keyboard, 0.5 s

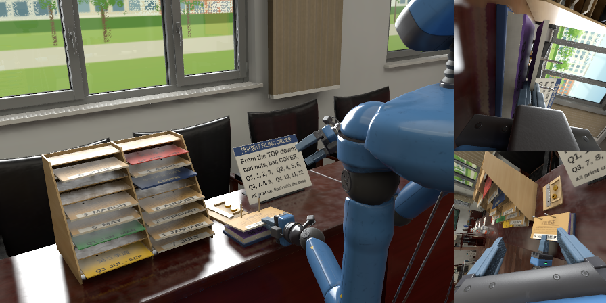R 250 478 1472, -86 51 0, 42 69 59, 94. L 112 694 1398, -55 12 83, -7 -99 10, 5. Base. Camera 1509, -1 30 95, 100 3 0

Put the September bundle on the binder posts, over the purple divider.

L> z12
